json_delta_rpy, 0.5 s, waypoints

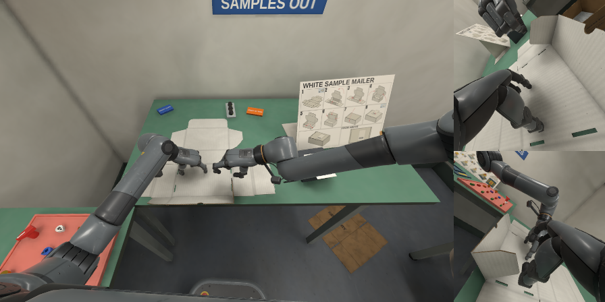R 491 24 96, 3 39 -92, 6 92 39, 29, tips 17 15 108, 27 78 109, 6 44 75, -13 40 67. L 546 163 19, 11 2 -99, -27 96 -1, 52, tips 16 0 124, 28 -94 125, 6 -44 69, -13 -40 61. Base. Head 3 50. Camera 137 4 649, 64 3 -77, 5 -100 0

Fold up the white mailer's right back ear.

{"right": {"position": {"x": 101.1, "y": -50.8, "z": -46.2}, "rotation": {"roll": -9.2, "pitch": -5.3, "yaw": -5.7}, "thumb": {"thumb_x": -0.7, "thumb_y": 0.0, "thumb_z": 0.0}, "index": {"index_x": -0.1, "index_y": -0.1, "index_z": -0.1}, "middle": {"middle_x": 0.0, "middle_y": 0.0, "middle_z": -0.4}, "ring": {"ring_x": 0.0, "ring_y": 0.3, "ring_z": 0.2}}, "left": {"position": {"x": -1.2, "y": 1.7, "z": -7.5}, "rotation": {"roll": 0.6, "pitch": 0.5, "yaw": -0.2}, "thumb": {"thumb_x": 1.1, "thumb_y": 0.4, "thumb_z": -0.2}, "index": {"index_x": 0.0, "index_y": 2.3, "index_z": 0.1}, "middle": {"middle_x": 0.0, "middle_y": 0.0, "middle_z": -0.1}, "ring": {"ring_x": -0.1, "ring_y": -1.0, "ring_z": 0.3}}}
